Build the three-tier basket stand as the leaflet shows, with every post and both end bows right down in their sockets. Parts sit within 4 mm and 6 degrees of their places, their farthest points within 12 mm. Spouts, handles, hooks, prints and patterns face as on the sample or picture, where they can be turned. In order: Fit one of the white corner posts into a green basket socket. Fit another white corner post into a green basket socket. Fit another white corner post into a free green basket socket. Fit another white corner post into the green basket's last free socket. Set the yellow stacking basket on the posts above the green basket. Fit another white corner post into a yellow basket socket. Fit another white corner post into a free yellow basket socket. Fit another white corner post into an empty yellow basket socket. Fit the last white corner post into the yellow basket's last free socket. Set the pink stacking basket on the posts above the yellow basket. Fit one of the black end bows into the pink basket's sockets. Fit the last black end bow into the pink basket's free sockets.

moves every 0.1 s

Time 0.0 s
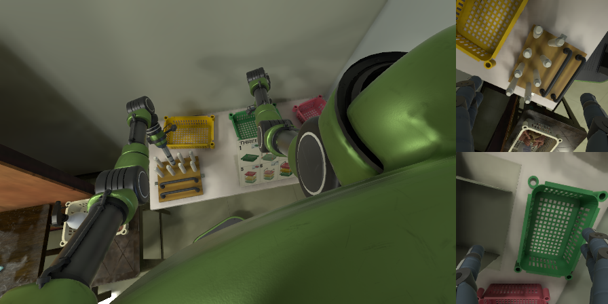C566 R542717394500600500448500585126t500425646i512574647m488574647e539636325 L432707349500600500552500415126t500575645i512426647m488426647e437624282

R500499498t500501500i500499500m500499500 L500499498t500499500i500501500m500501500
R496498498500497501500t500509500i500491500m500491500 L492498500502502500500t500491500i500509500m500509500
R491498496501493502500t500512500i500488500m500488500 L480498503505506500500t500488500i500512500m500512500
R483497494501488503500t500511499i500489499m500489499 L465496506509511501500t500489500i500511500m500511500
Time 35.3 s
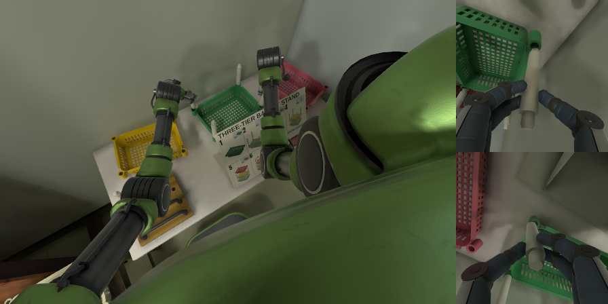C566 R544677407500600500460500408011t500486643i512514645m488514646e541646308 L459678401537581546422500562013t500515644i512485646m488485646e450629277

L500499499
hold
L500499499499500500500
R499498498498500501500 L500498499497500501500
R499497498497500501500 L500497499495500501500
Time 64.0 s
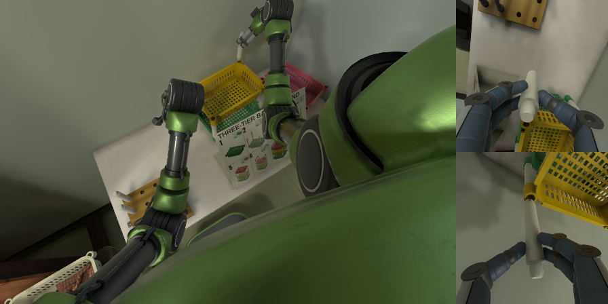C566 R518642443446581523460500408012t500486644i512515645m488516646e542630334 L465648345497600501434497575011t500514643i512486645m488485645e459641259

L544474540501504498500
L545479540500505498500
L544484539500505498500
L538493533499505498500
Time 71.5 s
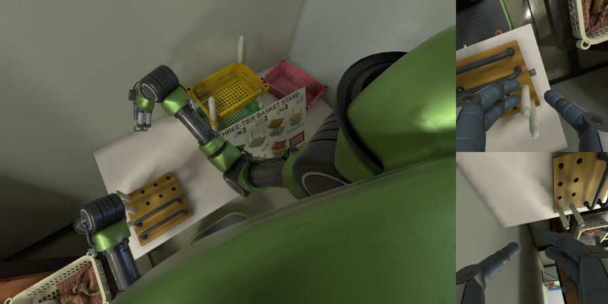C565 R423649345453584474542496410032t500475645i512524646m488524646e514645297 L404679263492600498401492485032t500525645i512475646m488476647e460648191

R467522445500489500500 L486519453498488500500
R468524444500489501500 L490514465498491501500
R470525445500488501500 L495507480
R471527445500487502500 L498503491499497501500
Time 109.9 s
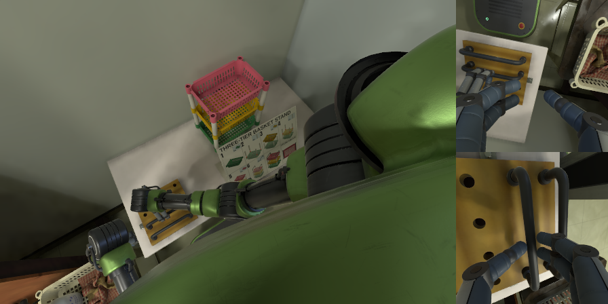C565 R431734282520593468548463421011t500485645i512514647m488513647e509646278 L412697250500599512422507438031t500525645i512476646m488476647e470642181

R501499500t500506498i500495498m500494498 L520517503509479493500
R502490500t500517491i500487494m500485493 L519517504508479493500
R502479502499502501500t500525485i500480490m500478488 L520517505508479494500
R501466508498505504500t500521488i500484492m500481490 L520517507507479494500
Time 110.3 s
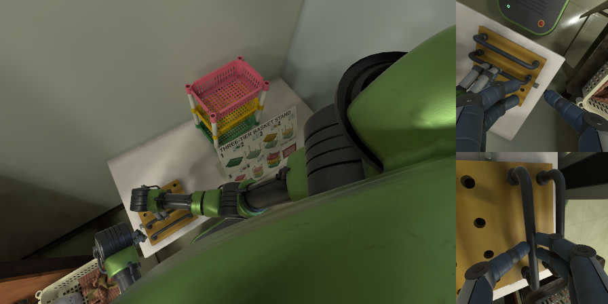C565 R431731282519593468548463421004t500489644i512511646m488511647e510646278 L418703252503597522441520422031t500525645i512476646m488476647e471641179

R502459517496510508500t500516492i500486494m500484492 L520516509507479494500
R502454525494514511500t500511496i500489496m500487495 L520516510507478494500
R503452531493516512500t500507497i500493497m500490496 L520515511506478495500
R504449536493516512500t500504499i500496499m500494498 L520516511505478495500
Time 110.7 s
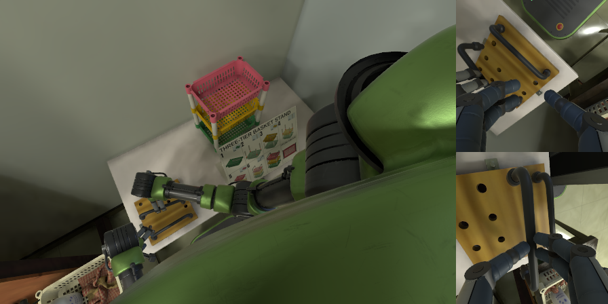C565 R430716290503592461541463416005t500488644i512511646m488510647e520649279 L425709255503595531465530411031t500525645i512476646m488476647e468641177

R505447539494516511500t500502499i500498499m500495498 L519515511504477495500
R506446541495516510500 L518515511503477495500
R507446542495515510500 L517515512503477496500
R509447542495514509500 L516514512502477496500
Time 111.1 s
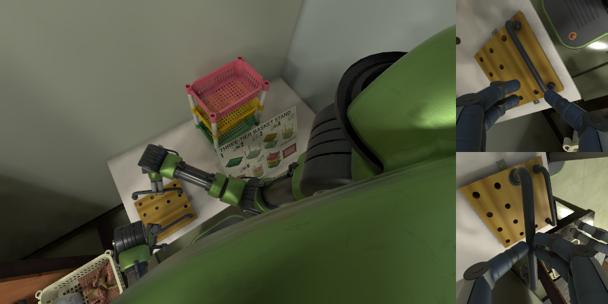C565 R432697304483588456529462412007t500487645i512511646m488510646e526651281 L431714259499594535492535407031t500525645i512476646m488476647e464642177

R511448543496513508500 L516514512501477497500
R512449543497512507500 L515513511499477497500
R514449544497512507500 L514513511498477497500
R515450544497512507500 L511513511497477497500
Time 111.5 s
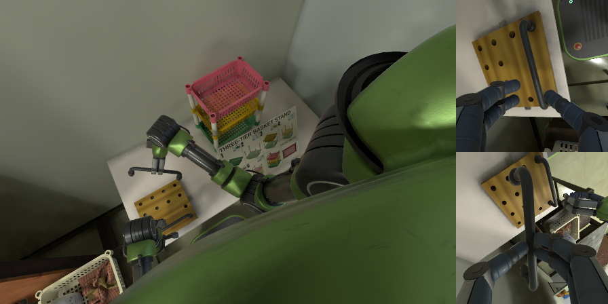C565 R435679319468584456519460410007t500487645i512511646m488510646e527650284 L436719263492594533520534408031t500525645i512476646m488476647e458644179

R517451544498512506500 L510512509496477497500
R518455541499511505500 L507510508496480498500
R518460537499510504500 L506508505496483498500
R515468530499508504500 L504506504497487499500
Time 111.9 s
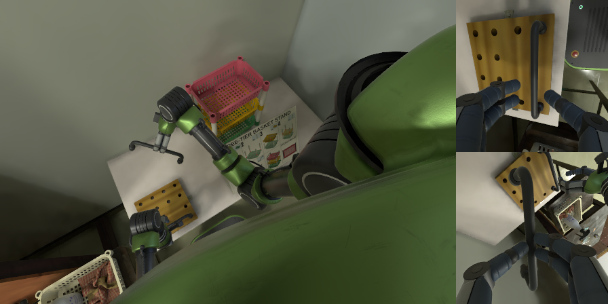C565 R441663333456580459509459409007t500487645i512511646m488510646e525649289 L438723266487596526543529415031t500525645i512476646m488476647e455646184

R512476522500506503500 L503504502498491499500
R507486512
R504493505
hold
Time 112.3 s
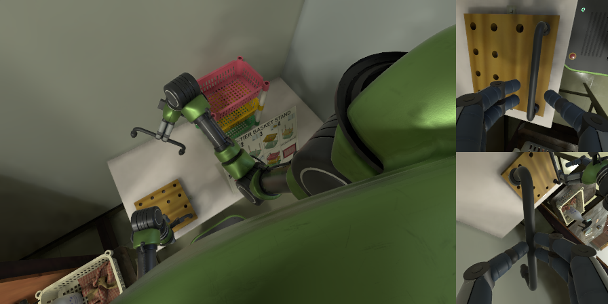C565 R444657340452579462505459409007t500487645i512511646m488510646e524649292 L439725267486596523550527418031t500525645i512476646m488476647e454647186

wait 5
L501499500
hold
hold
R505492509500501500500 L500509501
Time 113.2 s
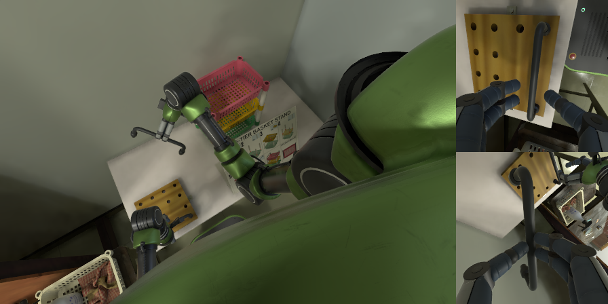C565 R444657340452579462505459409007t500487645i512511646m488510646e524649292 L439725267486596523550527418031t500525645i512476646m488476647e454647186

R509483519501503501500 L499519503t500496500i500503500m500505499
R515472533502505501500 L498526504i500504500m500506499
R519465540502506501500 L498525505t500496500m500505500
R523461546503506501500 L498517504t500496500i500504500m500504500
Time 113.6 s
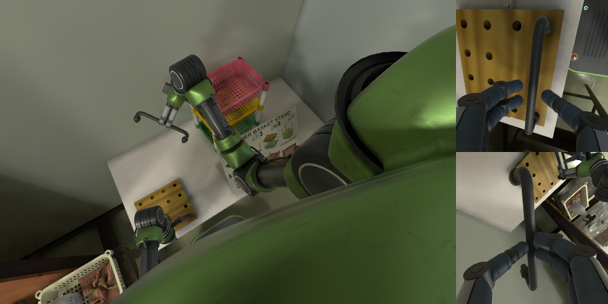C565 R448647351449579466500461408007t500487645i512511646m488510646e522647298 L438733269486596523550527418023t500521645i512480646m488481646e454648189

R526461546503506501500 L499510502t500496500i500504500m500504500
R529463546503506501500 Lt500496500i500504500m500505500
R532466546503507501500 Lt500496500i500504500
R535470547503507500500 L501500499t500496500i500504500m500504500
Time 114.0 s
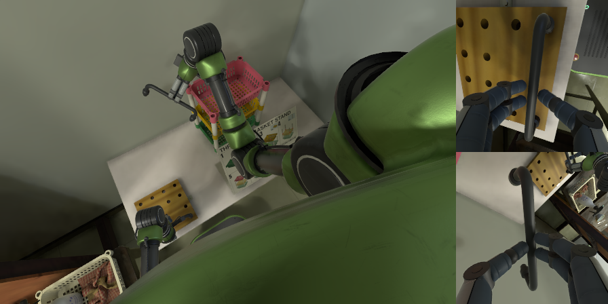C565 R459635368446579473494464407007t500487645i512511646m488510646e520642310 L438735269486596523550527418013t500516645i512485646m488486646e454648190

R538474547503508499500 L501498499t500496500i500504500m500504500
R541479547503508499500 L501490500t500498500i500504500m500501500
R544484546503508498500 L501480501500499500500i500499500
R547489544502508497500 L501470505502494502500t500487494i500508497m500510496
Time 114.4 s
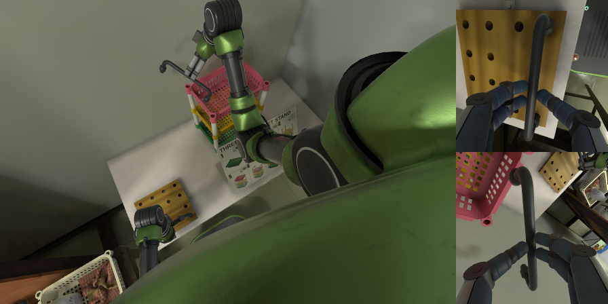C566 R473628385445581480484467407007t500487645i512511646m488510646e523638321 L438731269486596523550527418011t500515646i512486646m488487647e454648189

R549493543501509496500 L502465510504489503500t500475487i500518492m500520491
R551498541500509495500 L504463518505483504500t500469480i500525487m500526486
R551501540499510494500 L505464525506481504500t500471482m500526486
R552503539497510493500 L506464534506479504500i500526487m500527486
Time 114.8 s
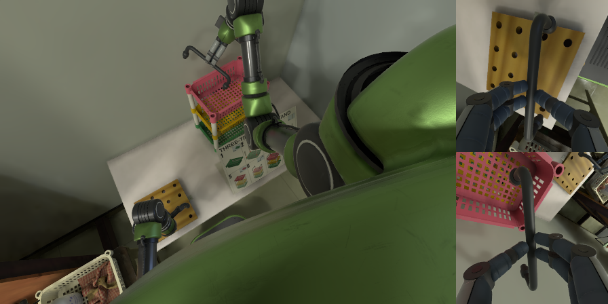C565 R490628400448584486472467410007t500487645i512511646m488510646e529633329 L439718276476594525564535431006t500511643i512487646m488488646e452648189

R553505538496511493500 L507463540507478504500t500473484
R554507537495512492500 L508462546506478502500
R554510535494513491500 L510462549506479501500
R553513532492515490500 L511461551506479500500
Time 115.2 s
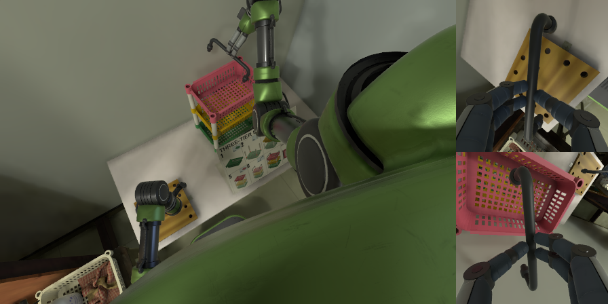C566 R509631413454588487456464417007t500487645i512511646m488510646e535628336 L442705292467591524578541453006t500511643i512487646m488488646e449651199

R551515530490516489500 L512461551506480500500
R546517526489516489500 L513461552505480499500
R539518521489515488500 L514462551505481498500
R530519516489514489500 L514462551505482497500
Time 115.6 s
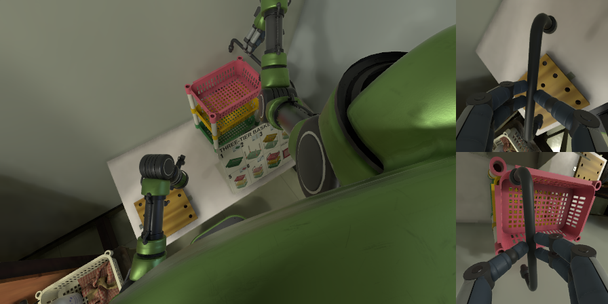C566 R525638422463591482437461433007t500487645i512511646m488510646e539621343 L446692311462590521587542475006t500511643i512487646m488488646e448652216

R522518511490513489500 L514461550504482497500
R514515507492511491500 L514460550504483497500
R508510503495508494500 L515459550503483497500
R504505501 L516459549503483496500
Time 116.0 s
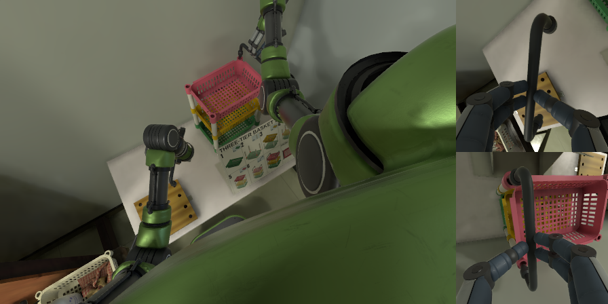C566 R531643425469592477426461445007t500487645i512511646m488510646e539617347 L452678328461591517592540496006t500511643i512487646m488488646e450650236

R502501499 L517458548503483496500
R501499498500500499500 L517458547503484496500
L517457547502484496500
L518458547501484496500
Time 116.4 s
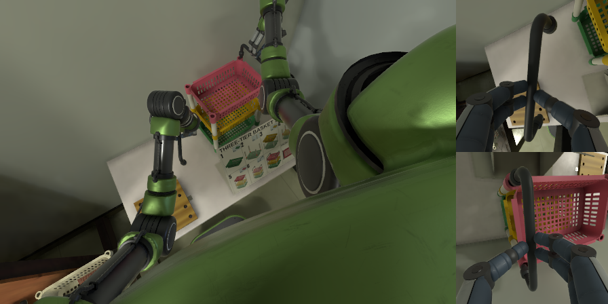C566 R531643425469592477425462445007t500487645i512511646m488510646e539616347 L458663345463592511592535516006t500511643i512487646m488488646e452643256

L518458548501484496500
L519458548501484495500t500474485i500526486m500528485
L520459548500484495500
L521462549499483495500
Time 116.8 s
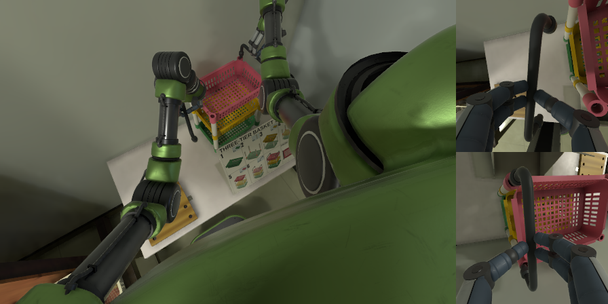C566 R531643425470592477425462445007t500487645i512511646m488510646e539616347 L465649363467594503589530534006t500511643i512487646m488488646e456631275

L522466549497482494500
L521476547495481494500
L518486541494482494500
L513496531493484495500
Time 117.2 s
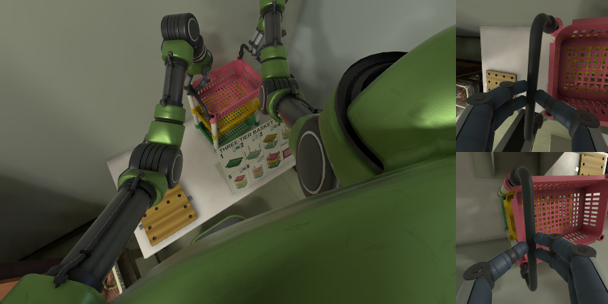C566 R531643424470592477425462445007t500487645i512511646m488510646e538617347 L472642379473596490581528551006t500511643i512487646m488488646e460612292

L509501521495488496500
L504502511497493497500
hold
hold
